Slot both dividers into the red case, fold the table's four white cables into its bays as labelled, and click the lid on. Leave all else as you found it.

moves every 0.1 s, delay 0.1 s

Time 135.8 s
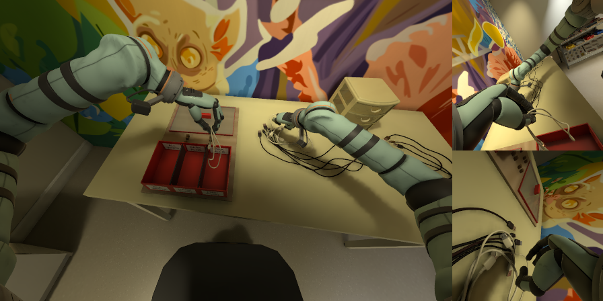C556 R555614360529588538421500561006t514526591i515553592m505536563e606574273 L488567314520596478404514475000t510464604i518457604m504457602e392545289 E502544

hold
hold
L501511493
L502523487
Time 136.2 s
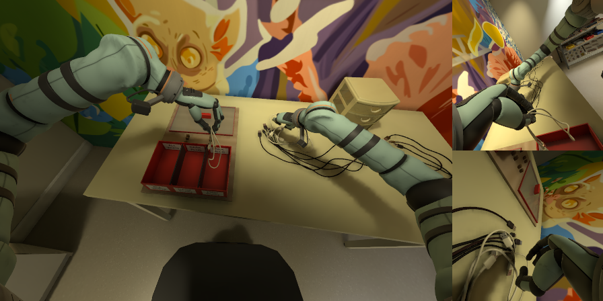C556 R555614360529588538421500561006t514526591i515553592m505536563e607574273 L488567314520596478404514475000t510464604i518457604m504457602e392545289 E502544

L502531485
L502535486501500501500
L502537489504500502500
L502537494508500504500
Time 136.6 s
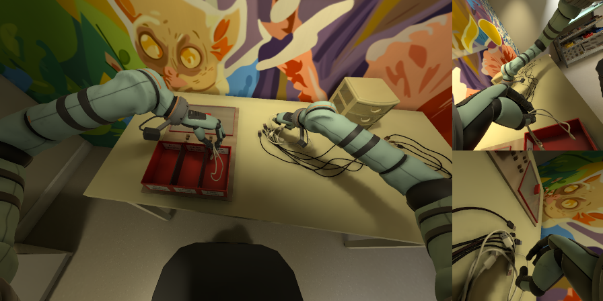C556 R555614360529588538421500561006t514526591i515553592m505536563e607574273 L489581309519596479404514475000t510464604i518457604m504457602e391553287 E502544

L501534505513499507500
L500530516516498509500
L500528523517498509500
L500526526517499508500
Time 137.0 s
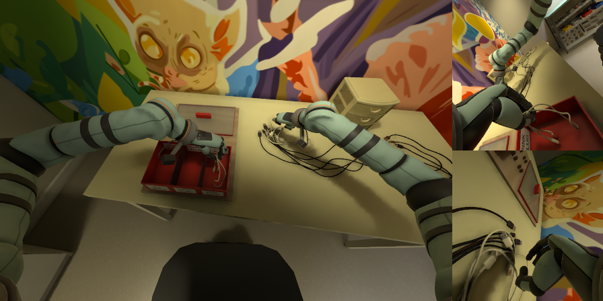C556 R555614360529588538421500561006t514526591i515553592m505536563e607574273 L489597312510599496403509475000t510464604i518457604m504457602e392560287 E502544

L500526521516499508500
L499517510510499505500
L499504503
hold
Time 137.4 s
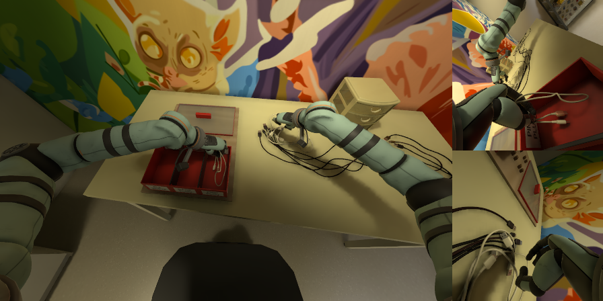C556 R555614360529588537421500561006t514526591i515553592m505536563e606574273 L489608321500599516403504475000t510464604i518457604m504457602e396565287 E502544

L500498499501500500500
hold
hold
hold
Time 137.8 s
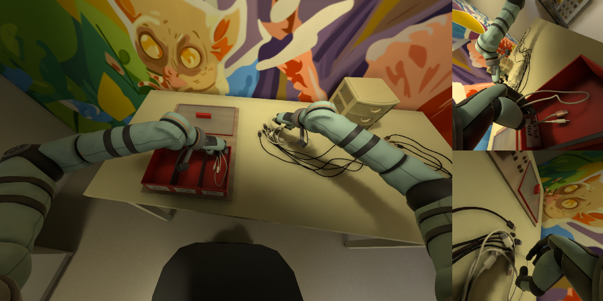C556 R555614360529588538421500561006t514526591i515553592m505536563e607574273 L489608321500599517403504475000t510464604i518457604m504457602e396565288 E502544

hold
L498519500506499504500
L497536500512499506500
L497527498510500504500
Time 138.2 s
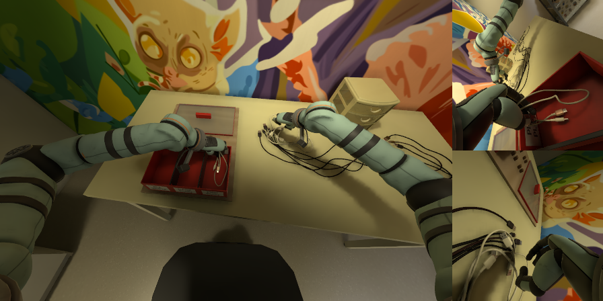C556 R555614360529588538421500561006t514526591i515553592m505536563e606574273 L488611321497598520403502475000t510464604i518457604m504457602e397568287 E502544

L497510496506500501500
L496493494504501497500
L496482492503502493500
L496479493502503492500
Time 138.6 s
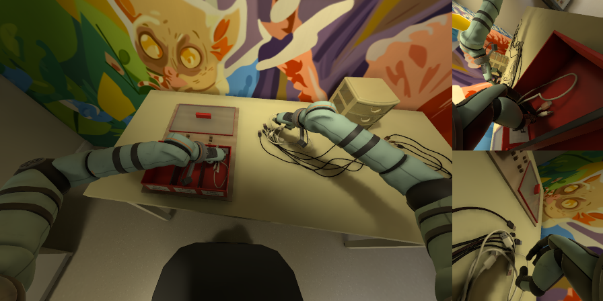C556 R555614360529588538421500561006t514526591i515553592m505536563e606574273 L487617321496595531403504476000t510464604i518457604m504457602e395573283 E502544

L496482494501503494500
L497489496501501496500
hold
L500498499500500500500
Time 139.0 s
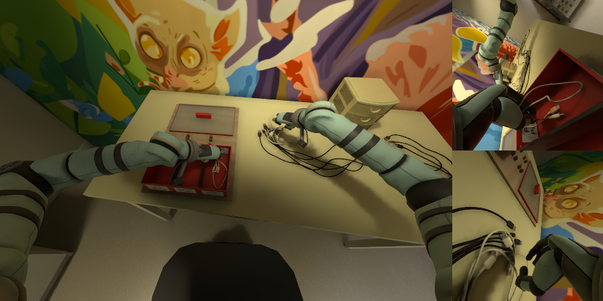C556 R555614360529588538421500561006t514526591i515553592m505536563e607574273 L486610318506594533403513479000t510464604i518457604m504457602e390571280 E502544

L500499499
hold
hold
Lt498512500i500491501m499489503
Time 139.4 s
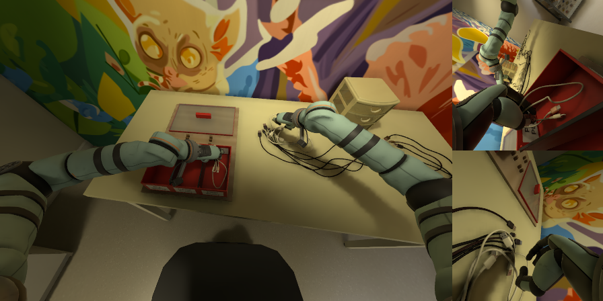C556 R555614360529588538421500561006t514526591i515553592m505536563e606574273 L486610318506594533403513479000t510464604i518457604m504457602e390571280 E502544

Lt497514500i499493500m500489502
Li499490501m500488503
Li500488502m500484504
Li500487502m500484504
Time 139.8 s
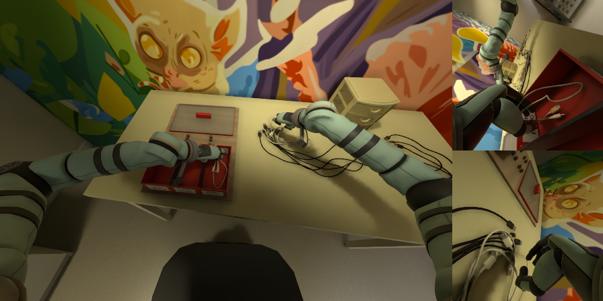C556 R555614360529588538421500561006t514526591i515553592m505536563e607574273 L486610318506594533403513479015t508476604i517450604m504447604e390571280 E502544

Lt500501500i500487501m500485502
Li500488500m500487500
Li501489499m500488499
Lm500488498
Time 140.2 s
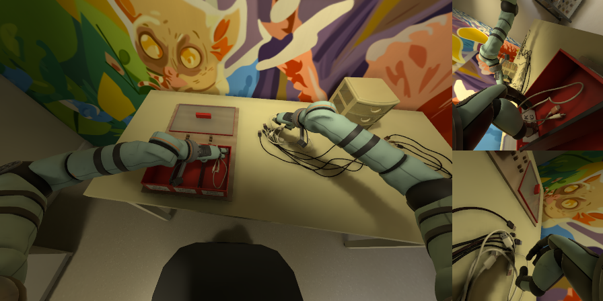C556 R555614360529588538421500561006t514526591i515553592m505536563e607574273 L486610318506594533403513479036t507478604i517432606m504427608e390571280 E502544

Lm500489498
hold
hold
hold
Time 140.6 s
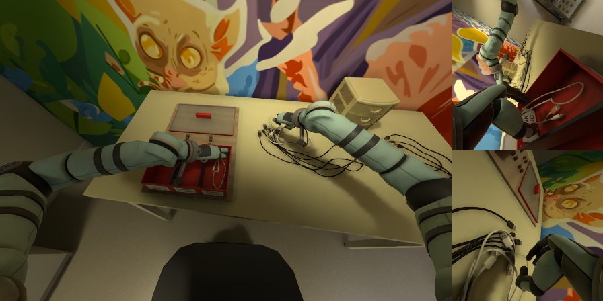C556 R555614360529588538421500561006t514526591i515553592m505536563e607574273 L486610318506594533403513479045t507479604i518427605m504414606e390571280 E502544

L500491499
L500482499
L500475499
L500471499
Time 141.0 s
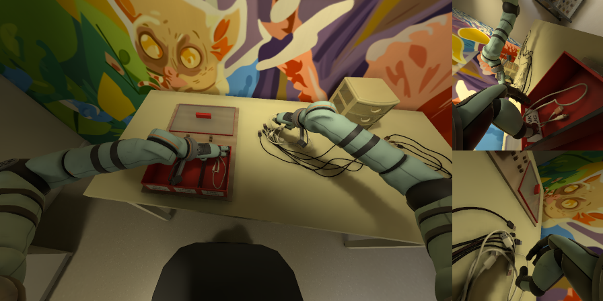C556 R555614360529588538421500561006t514526591i515553592m505536563e607574273 L486605318506594533403513479046t507479604i518427605m504414605e390567282 E502544

L500473499
L500479499
L500488499
hold
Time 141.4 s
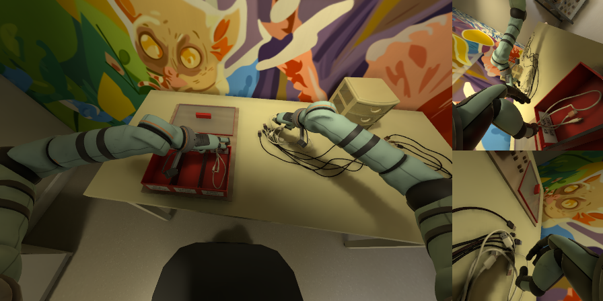C556 R555614360529588538421500561006t514526591i515553592m505536563e606574273 L486595319506594533403513479046t507479604i518427605m504414605e389561284 E502544

hold
hold
R500506498
R500515497
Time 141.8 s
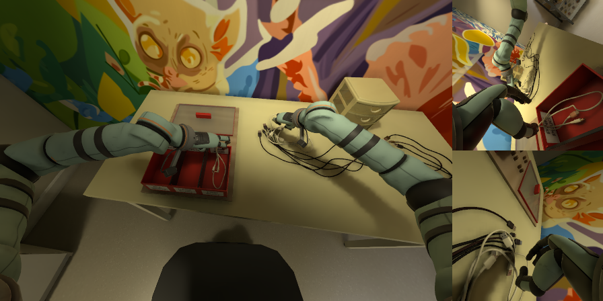C556 R555614360529588538421500561006t514526591i515553592m505536563e607574273 L486595318506594533403513479046t507479604i518427605m504414605e389561284 E502544

R500517497
R500514498
R500511499
R500508499
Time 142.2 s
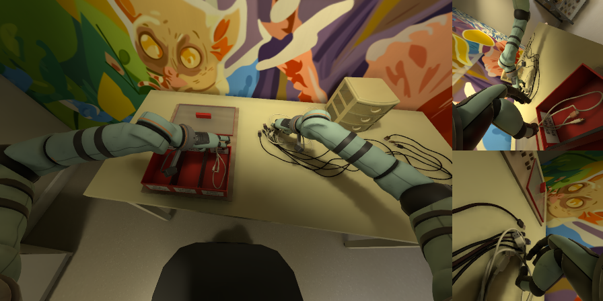C556 R555622360529588537421500561006t514526591i515553592m505536563e605578272 L486595318506594533403513479046t507479604i518427605m504414605e389561284 E502544

hold
hold
hold
hold
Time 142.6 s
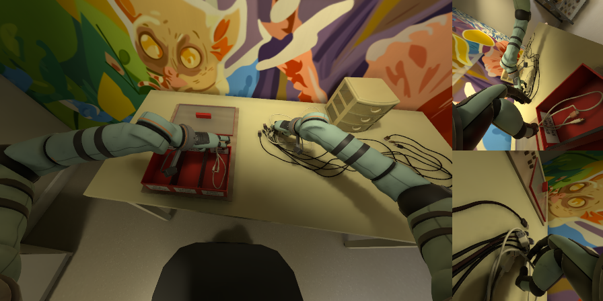C556 R555624360529588538421500561006t514526591i515553592m505536563e605579271 L486595318506594533403513479046t507479604i518427605m504414605e389561284 E502544

hold
Rt501501500i500499500
Rt500505500i500495500
hold
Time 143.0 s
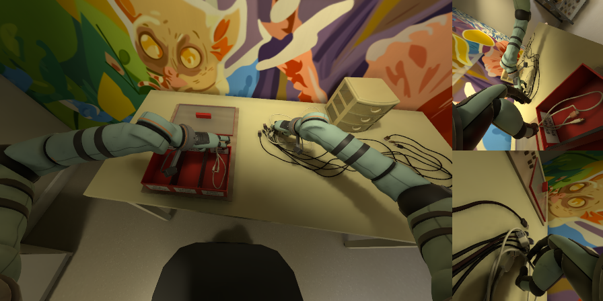C556 R555624360529588538421500561004t515527591i515552592m505536563e605579271 L486595318506594533403513479046t507479604i518427605m504414605e389561284 E502544

Ri500495500
Rt500502500i501495500
Rt500502500i500495500
Rt500503500i501495500
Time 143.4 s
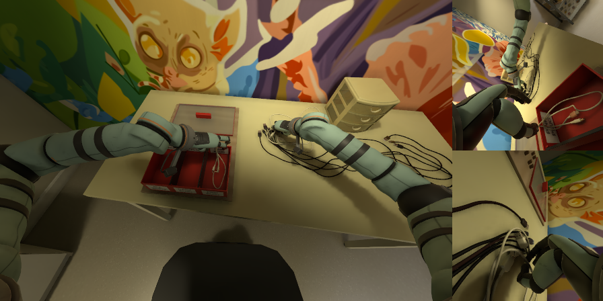C556 R555624360529588538421500561000t514531591i516546592m505536562e605579271 L486595318506594533403513479046t507479604i518427605m504414605e389561284 E502544

Rt500504500i501495499
Rt500505499i501495498
Rt500501499i500498499
Rt501509494i501491494m500500498
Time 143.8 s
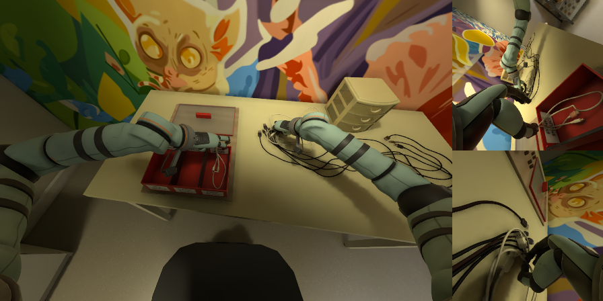C556 R555624360529588538421500561000t515532592i516544593m505536562e605579271 L486595318506594533403513479046t507479604i518427605m504414605e389561284 E502544

Rt502515490i503486489m500500497
Rt503519487i504482486
Rt503517489i502484488m500500497
Rm500500497
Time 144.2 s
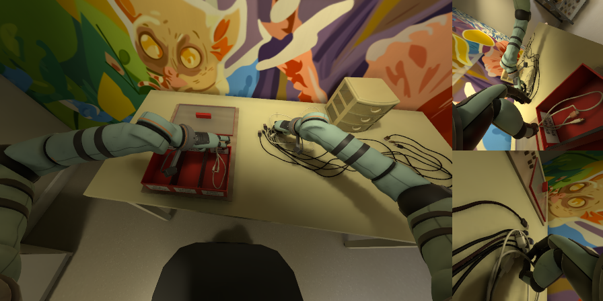C556 R555624360529588538421500561000t514536589i517540590m505536560e605579271 L486595318506594533403513479046t507479604i518427605m504414605e389561284 E502544

Rt503516489i503485488
Rm500500497
hold
Rt504517489m500500497
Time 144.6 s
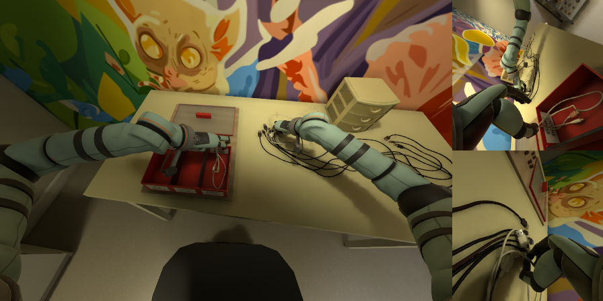C556 R555624360529588538421500561000t514536589i517541591m505537556e605579271 L486595318506594533403513479046t507479604i518427605m504414605e389561284 E502544

hold
Rm500501498
L500498499t505515501i500501501m500514500
R500495499m500501499 L501492501498499499500t505521501i500495500m500508500
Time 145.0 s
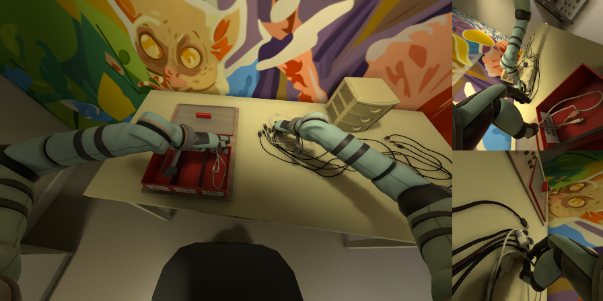C556 R555624360529588538421500561000t514536590i517541591m505537554e605579271 L486595318506594533403513479046t507479604i518427605m504414605e389561284 E502544

R500490499500500501500 L503485504496497497500t504524500i500490500m500500499
R501482499499500503500 L505481509493495494500t502521499i500488500m500488500
R502474498499500506500 L508478513490493492500t501519495i500484496m500484497
R503464498498499510500 L511477516486490490500t501517493i500483492m500484494
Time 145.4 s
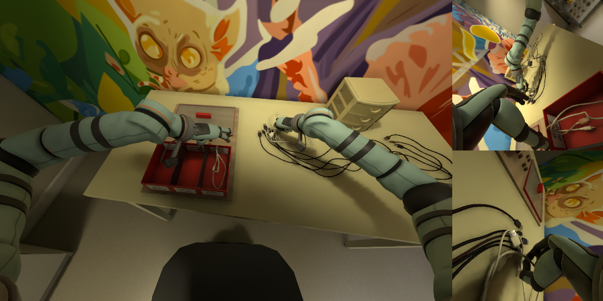C556 R556618360526589537421498561000t514536590i517541591m505538553e606577271 L488589321510596525406517472080t512507604i518415605m504414605e390558286 E502544

R506456499498499513500 L512479518484489488500t501514492m500487493
R507450499498499516500 L513479519484488487500i500490493m500490494
R507446498497499518500 L512479520484488487500t500506497
R505445497497499518500i504484487 L512480520483488487500t499503498
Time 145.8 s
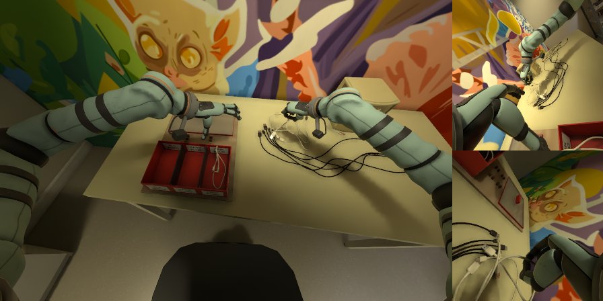C556 R557599359506594534422483560000t514536590i517541591m505538553e612568270 L494580329525597504416524451081t513522597i518400597m504399598e395555290 E502544

R502445496497499518500 L512480519483488486500t499501499
R499446494497499517500 L512480519484488487500
R496447492498500516500 L512480519484488487500
R492447489498500515500 L512480519484488487500
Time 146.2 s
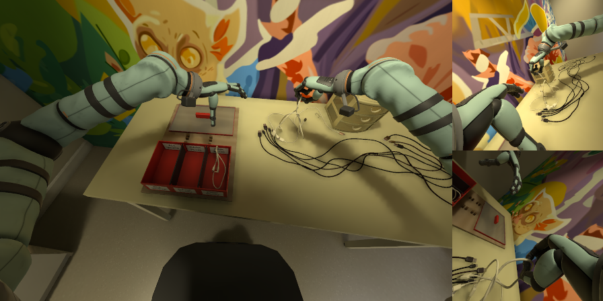C556 R557573357479593530429464561000t513536590i516541591m505538553e618557268 L501570339547587484434523429081t512524596i518398596m504397597e401554294 E502544

R489448487498499514500 L512481519484488487500
R488449487498499514500 L512481518484488487500
R488450487498499514500 L512481518484488487500
R488452488498499513500 L514483515486489488500
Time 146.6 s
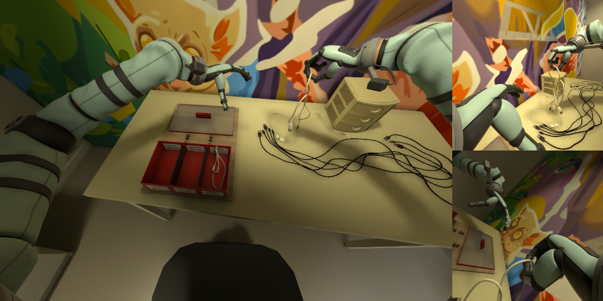C556 R552553352462588527436453561000t513536590i516541591m505538553e619552268 L506563346564572475449515415081t512524596i518398596m504397597e406554297 E502544

R489456489498499512500 L517486512488490490500
R490462490499499510500 L521489508491493493500
R492471492499500507500 L525492503495495496500
R495483495500500504500 L529495499498497498500
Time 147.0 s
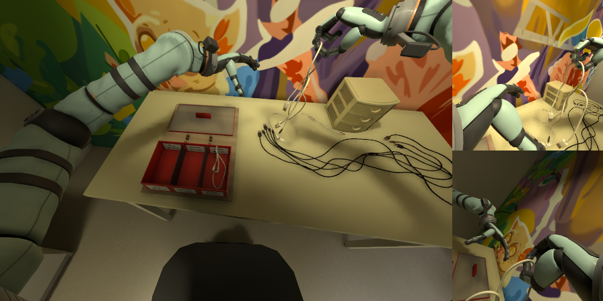C556 R547536348448582524444445562000t513536590i516541591m505538553e619547269 L515557352576559472462505408081t512524596i518398596m504397597e413553300 E502544

R498493497 L531497496
R499498498500500501500 L530499495
L528498496
R499499499 L523498497
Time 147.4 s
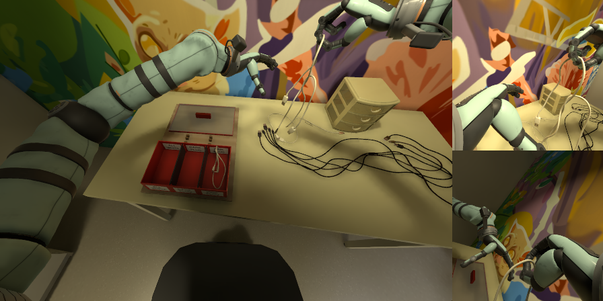C556 R546533347445580524446444562000t513536590i516541591m505538553e619546269 L529557351577557472463505407081t512524596i518398596m504397597e423551303 E502544

L517498497
L509498497
hold
hold
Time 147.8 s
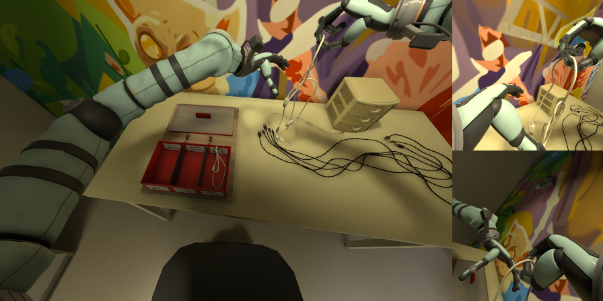C556 R546533347445580524446444562000t513536590i516541591m505538553e619546269 L536557350577557473463505407081t512524596i518398596m504397597e430550304 E502544

hold
hold
hold
hold
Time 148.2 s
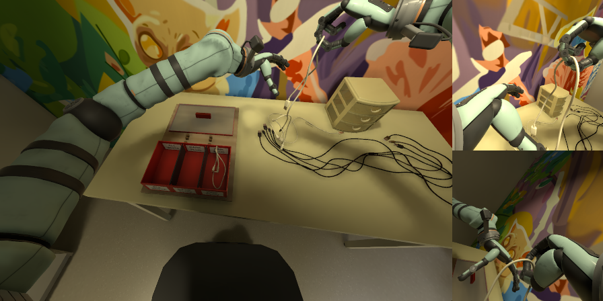C556 R546533347445580524446444562000t513536590i516541591m505538553e619546269 L536557350577557473464505407081t512524596i518398596m504397597e430550304 E502544

hold
R498498499
hold
hold
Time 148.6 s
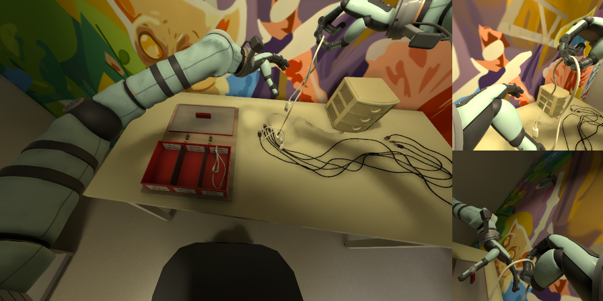C556 R546533347445580524446444562000t513536590i516541591m505538553e619546269 L536557350577557473464505407081t512524596i518398596m504397597e430550304 E502544

hold
hold
hold
hold
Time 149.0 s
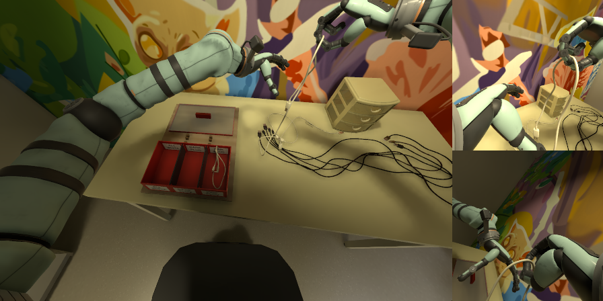C556 R546533347445580524446444562000t513536590i516541591m505538553e619546269 L536557350577557473464505407081t512524596i518398596m504397597e430550304 E502544

hold
hold
hold
hold
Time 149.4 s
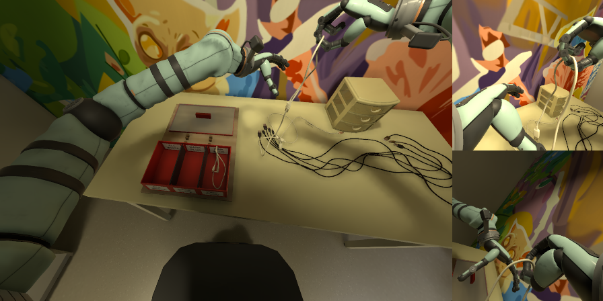C556 R546533347445580524446444562000t513536590i516541591m505538553e619546269 L536557350577557473464505407081t512524596i518398596m504397597e430550304 E502544

hold
hold
hold
hold
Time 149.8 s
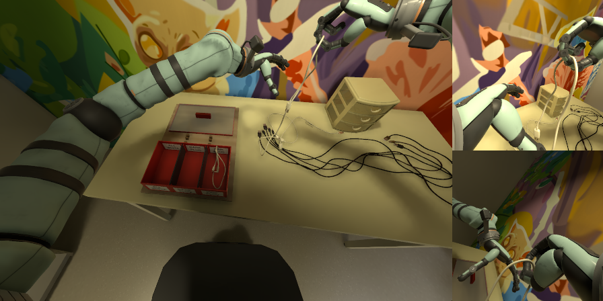C556 R546533347445580524446444562000t513536590i516541591m505538553e619546269 L536557350577557473464505407081t512524596i518398596m504397597e430550304 E502544

hold
hold
hold
L497511497499502499500t500495503i500506504m500505504
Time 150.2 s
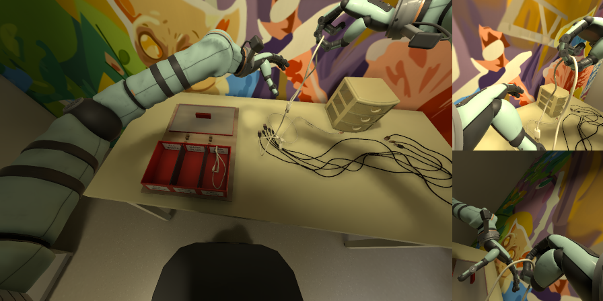C556 R546533347445580524446444562000t513536590i516541591m505538553e619546269 L536557350577557473464505407081t512524596i518398596m504397597e430550304 E502544

L495526496497505498500t500489506i500511507m500511507
L494538495496507497500t500489506i500512507m500512507
L494545494496508497500i500512506m500513505
L497546492496507497500t501495502i500512503m500512502
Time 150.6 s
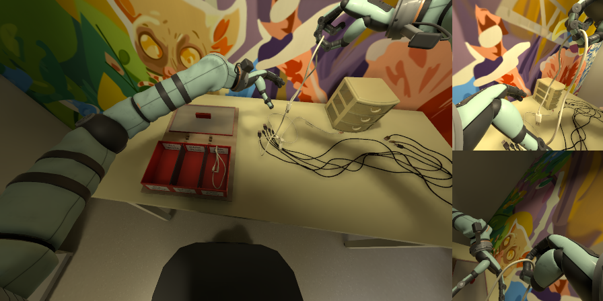C556 R546533347445580524446444562000t513536590i516541591m505538553e619546269 L534570349576554464456502410081t512514601i518408603m504408604e429559303 E502544

R499498498 L502541491497506498500t501495502i500510502m500510501
L509532489499504499500t500491502
L516524487499502499500t500497501m500501500
L519519486t500488502i499508501m500504500
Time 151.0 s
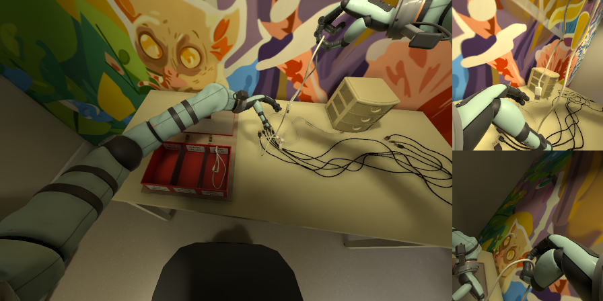C556 R546533347445580524446444562000t513536590i516541591m505538553e619546269 L537587345575550456449500414075t513506604i518419605m504419605e433572298 E502544

L520517486t500502500i499500500m500501500
L517514487t500498500i500498500
L512509490t500500499
L506504494
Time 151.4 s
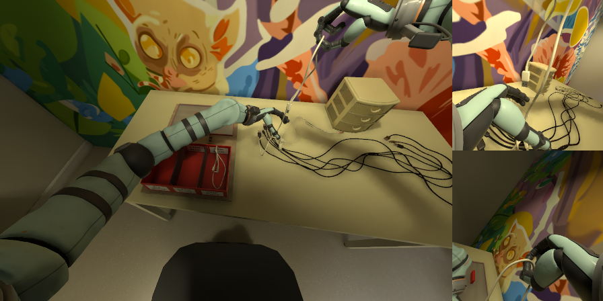C556 R546533347445580524446444562000t513536590i516541591m505538553e619546269 L545595339575550456449500414071t513504605i518420606m504420605e439576296 E502544

Lt500499500
L499498499
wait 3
Lt502487500i500508500m500512500
Lt503475500i500517501m499512501
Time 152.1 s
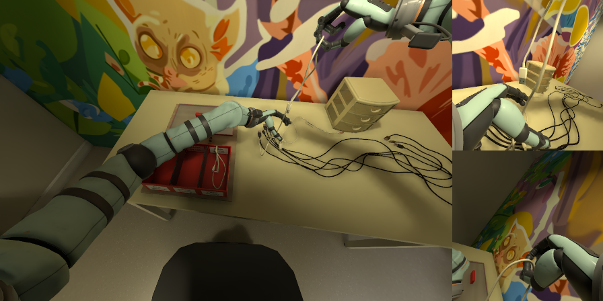C556 R546533347445580524446444562000t513536590i516541591m505538553e619546269 L546596339575550456449500414070t513502605i518419606m504420605e440577296 E502544

Lt502474500i502516501m499511501
Lt502479500i501512501m499510501
Lt502481498i500512499m500511500
Lt502486498i499512499m500511500
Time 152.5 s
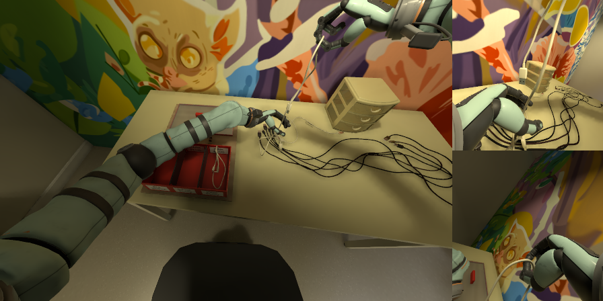C556 R546533347445580524446444562000t513536590i516541591m505538553e619546269 L546596339575550456449500414029t515477605i519436607m503433606e440577296 E502544

Lt501491498i499513498m501512498
Li499511498m501512498
Li499511497m501512497
Lm500510497
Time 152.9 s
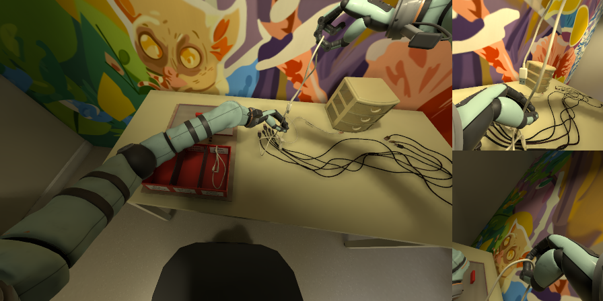C556 R546533347445580524446444562000t513536590i516541591m505538553e619546269 L546596339575550456449500414001t517463603i518451605m503448605e440577296 E502544

Lm500506498
hold
hold
L499502499
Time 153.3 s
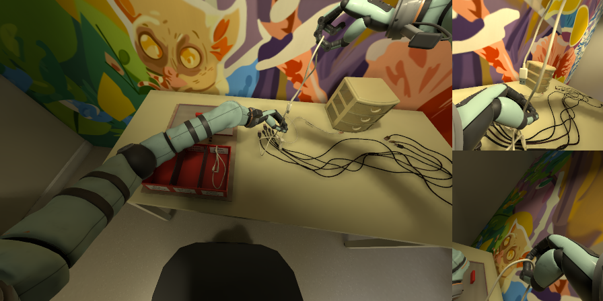C556 R546533347445580524446444562000t513536590i516541591m505538553e619546269 L546596339575550456449500414000t517465604i517455604m504458602e440577296 E502544

L498506499
R499497499 L498509499
R499495499 L498512499
R499491498 L498513499
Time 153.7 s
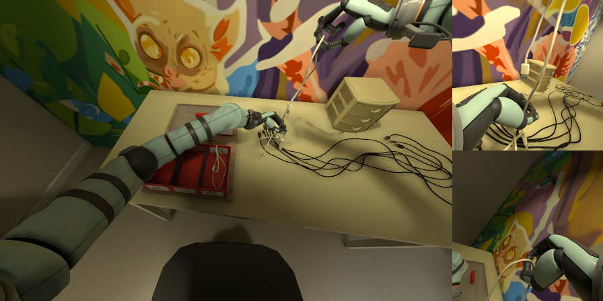C556 R546533347445580524446444562000t513536590i516541591m505538553e619546269 L546599339575550456449500414000t517465604i517455604m504458602e441579295 E502544

R499487498 L498513499
R499485499 L498513499
R498484499 L498513499
R498485499 L498510499
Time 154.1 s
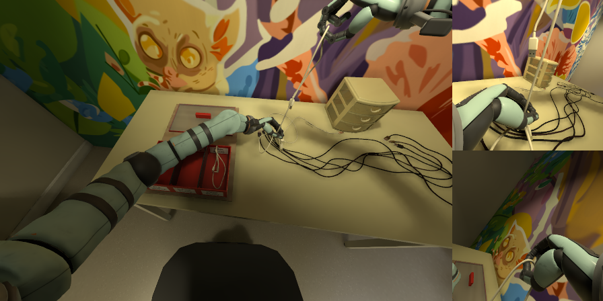C556 R546528347445580524446444562000t513536590i516541591m505538553e618542270 L545606339575550456449500414000t517465604i517455604m504458602e443583292 E502544

R499489499 L499507499
R499493498 L499503499
hold
hold
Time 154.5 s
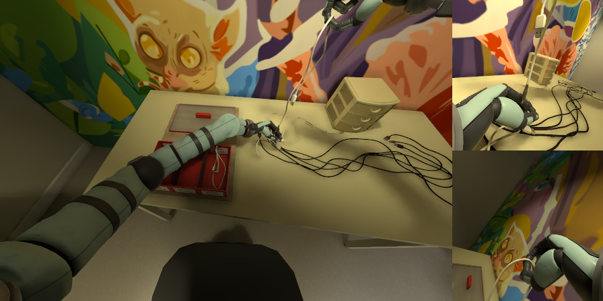C556 R546524347445580524446444562000t513536590i516541591m505538553e618541271 L545610339575549456449500414000t517465604i517455604m504458602e444584291 E502544

R499499499
hold
hold
hold
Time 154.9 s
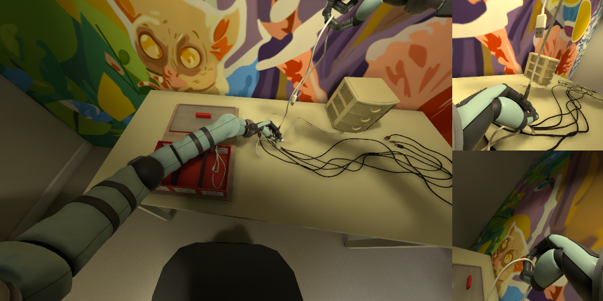C556 R546525347445580524446444562000t513536590i516541591m505538553e617541271 L545610339575550456449500414000t517465604i517455604m504458602e444584291 E502544

hold
hold
hold
hold
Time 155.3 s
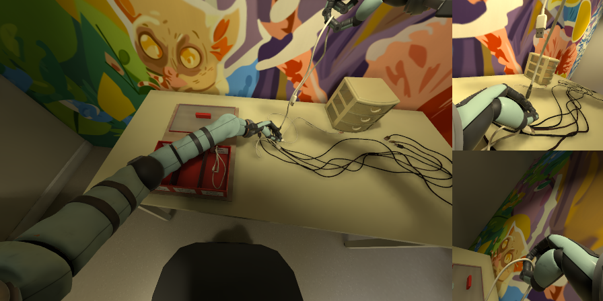C556 R546525347445580524446444562000t513536590i516541591m505538553e617541271 L545610339575550456449500414000t517465604i517455604m504458602e444584291 E502544

hold
hold
hold
hold
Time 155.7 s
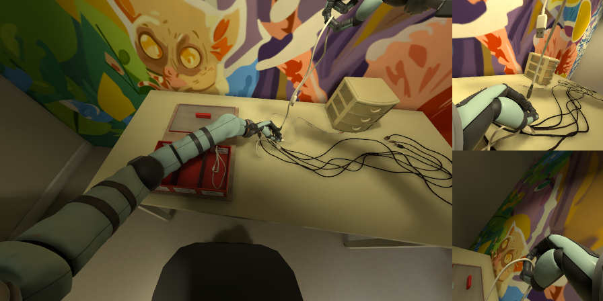C556 R546525347445580524446444562000t513536590i516541591m505538553e617541271 L545610339575550456449500414000t517465604i517455604m504458602e444584291 E502544

hold
L491496503t496510501i500492501m500489503
L483493508t496515501i500486501m500484503
L478489511t496520501i500482501m500480502
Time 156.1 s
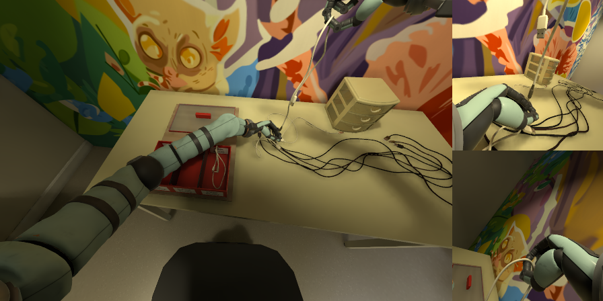C556 R546525347445580524446444562000t513536590i516541591m505538553e617541271 L544609340575550456449500414000t516466604i517454604m504456603e443584292 E502544

L477485512501500500500t498520500i500481500m500481500
L481477511501499501500t499519500i500482500m500484500
L487469508501498501500t500519500i500482500m500482500
L494464504501497501500t501516500i500482500m500481500
